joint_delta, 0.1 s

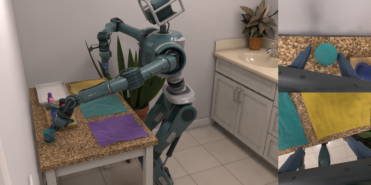R joints 110 50 -102 124 -78 86 -114, 365 -176 160, 0 0 -100, 11 -99 0, 110. L joints 90 45 -115 62 86 -32 24, 686 376 36, 61 -2 -79, -3 -100 -1, 66. Torso joints 363. Base. Camera 478 1645 785, -17 -90 -40, -98 19 -1

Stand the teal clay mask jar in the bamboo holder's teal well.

L498497501496501501498500 B500500500
